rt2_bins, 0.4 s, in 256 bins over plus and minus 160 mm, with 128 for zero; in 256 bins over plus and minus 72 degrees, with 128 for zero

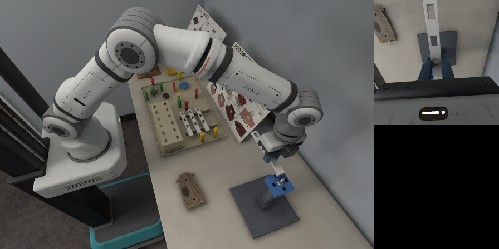R 627 -302 254, -1 0 -100, 100 1 -1, 19. Base. Camera 305 -519 811, 16 60 -78, 95 -31 -4

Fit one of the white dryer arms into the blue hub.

0 127 127 119 128 128 127 255 128 128 128
